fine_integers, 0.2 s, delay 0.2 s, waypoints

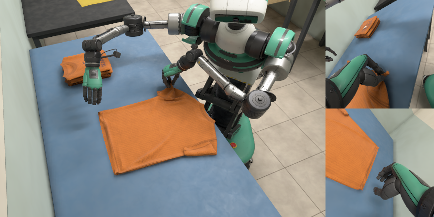R 663 -367 913, 17 -11 -98, 69 72 4, 25, tips 15 26 124, 21 67 126, 4 67 126, -12 67 121, -27 69 109. L 333 -194 840, 0 0 -100, -28 96 0, 0, tips 15 -37 125, 22 -52 126, 8 -53 126, -13 -47 122, -28 -49 109. Base. Camera 1213 332 1753, -57 -37 -73, -54 84 0
66259,-36703,91328,11003,27263,-622,2546,1514,2641,12423,2082,6699,12560,388,6675,12561,-1230,6746,12138,-2734,6913,10934,33254,-19403,84032,4481,-31072,60,13,1538,-3717,12499,2156,-5168,12606,789,-5293,12647,-1289,-4662,12176,-2800,-4893,10949,0,0,0

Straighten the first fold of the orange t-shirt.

65184,-36387,85677,11037,27174,-644,2540,1514,2651,12423,2084,6695,12561,390,6670,12564,-1232,6726,12205,-2793,6849,10924,33269,-19375,84065,4479,-31070,47,0,2123,-8109,9939,1802,-2507,11185,493,-3913,11843,-1287,-4733,12171,-2792,-4889,10949,1,-5,2
